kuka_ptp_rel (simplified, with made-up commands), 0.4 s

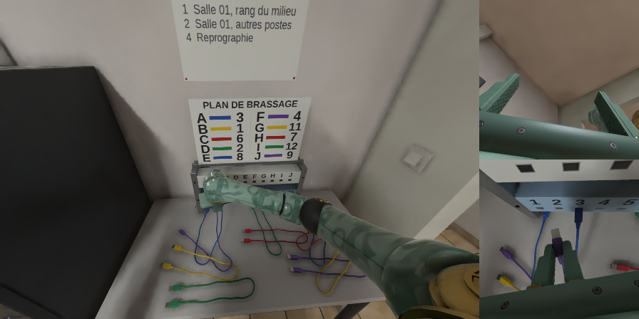R joints 56 23 -61 87 62 -100 89, 582 -140 957, 46 -5 -88, -11 -99 -1, 13. L joints -19 14 25 133 -143 -80 -82, 219 349 1301, 0 -14 99, -90 -44 -6, 110. Torso joints 408. Base. Head -25 32. Camera 125 -38 1467, 77 -36 -53, -42 -91 0

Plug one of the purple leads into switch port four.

R: PTP_REL {A1 -3.21, A2 3.63, A3 0.30, A4 -2.79, A5 -5.14, A6 3.35, A7 7.14}
R: GRIP(0.0)
